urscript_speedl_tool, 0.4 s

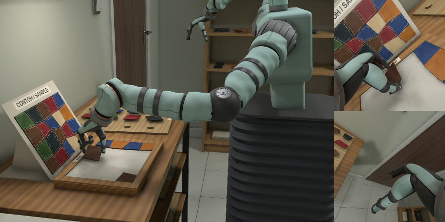R 140 211 1776, 0 100 0, -81 0 59, 81, tips 13 -10 103, 18 89 104, 3 90 105. L -214 442 1016, 11 99 12, 97 -9 -22, 30, tips 13 -11 105, 13 -69 105, 6 -37 54. Base. Camera 486, 0 30 95, 100 0 0

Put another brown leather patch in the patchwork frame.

speedl(in_tool([0.000, 0.000, 0.000, 0.00, 0.00, 0.00]), a=5) # right
rq_move(0) # right
set_thumb([0.000, 0.000, 0.000]) # right
set_index([0.000, 0.000, 0.000]) # right
set_middle([0.000, 0.000, 0.000]) # right
speedl(in_tool([-0.001, -0.007, 0.005, 0.00, 0.00, 0.00]), a=5) # left
rq_move(210) # left
set_thumb([0.000, 0.000, 0.000]) # left
set_index([0.000, 0.000, 0.000]) # left
set_middle([0.000, 0.000, 0.000]) # left
set_base([0.000, 0.000, 0.000])
